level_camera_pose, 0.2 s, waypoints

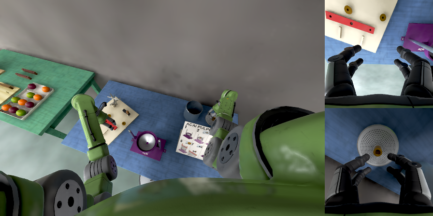R 422 842 434, 0 100 0, -93 0 -37, 39, tips 18 -28 146, 18 28 146, -18 27 147, -18 -28 147. L -361 692 287, 0 100 0, 95 0 -31, 81, tips 18 48 147, 18 -48 147, -18 -48 147, -18 48 147. Base. Camera 903, 0 86 51, 100 0 0
R606710358500600500407500463039t500500500i500500500m500500500r500500500 L410673322500600500595500469081t500500500i500500500m500500500r500500500 B500500500

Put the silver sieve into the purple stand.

R606713358500600500407500463039 Lt500499500
